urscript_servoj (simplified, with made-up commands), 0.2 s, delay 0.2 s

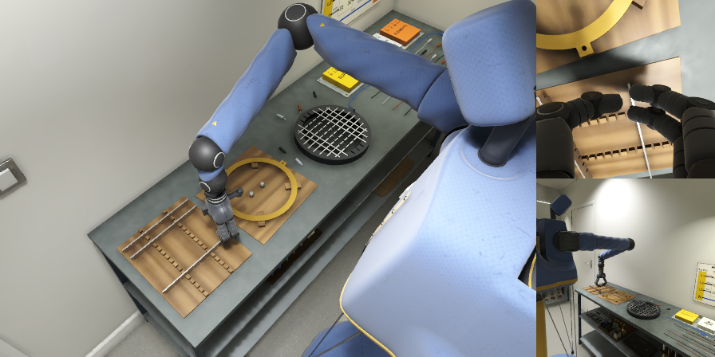R joints 91 8 -113 105 -69 -5 26, 610 114 74, 0 -1 -100, -94 33 0, 6, tips 0 -15 159, 15 13 160, -15 13 160. Torso joints 794. Camera 45 555 1233, 40 -47 -79, -76 -65 0
servoj([1.5911, 0.1333, -1.9639, 1.8337, -1.1993, -0.0795, 0.4508])
rq_move(245)
set_thumb([0.000, -0.015, 0.159])
set_index([0.015, 0.013, 0.160])
set_middle([-0.015, 0.013, 0.160])
set_torso([0.794])

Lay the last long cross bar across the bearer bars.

servoj([1.5866, -0.0395, -1.9688, 1.6866, -1.1766, -0.0393, 0.2526])
rq_move(244)
set_index([0.015, 0.014, 0.161])
set_middle([-0.015, 0.014, 0.160])
set_torso([0.796])
